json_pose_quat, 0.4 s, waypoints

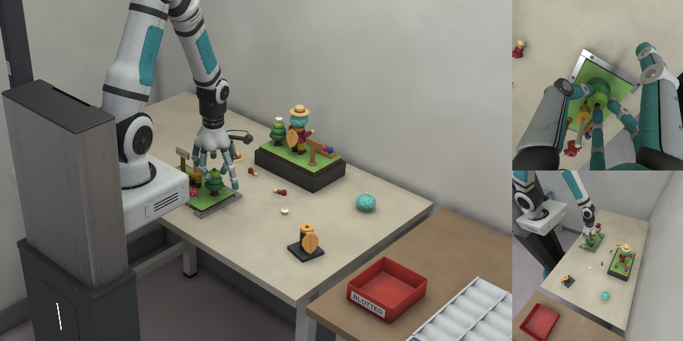R 420 73 91, 0 0 -100, -90 43 0, 33, tips 0 -25 146, 89 -29 145, 14 19 147, -14 20 146, -90 -29 145. Base. Camera -848 -1222 1176, 64 57 -51, 67 -74 2
{"arm": {"position": [0.420, 0.073, 0.091], "rotation": [0.000, 0.533, -0.846, 0.001], "gripper": 0.033, "thumb": [0.000, -0.025, 0.146], "index": [0.089, -0.029, 0.145], "middle": [0.014, 0.019, 0.147], "ring": [-0.014, 0.020, 0.146], "little": [-0.090, -0.029, 0.145]}, "base": [0.000, 0.000, 0.000]}

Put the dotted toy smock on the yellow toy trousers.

{"arm": {"position": [0.419, 0.079, 0.137], "rotation": [0.001, 0.504, -0.864, 0.001], "gripper": 0.060, "thumb": [0.000, -0.040, 0.146], "index": [0.103, -0.034, 0.137], "middle": [0.023, 0.032, 0.146], "ring": [-0.023, 0.032, 0.146], "little": [-0.105, -0.034, 0.136]}}
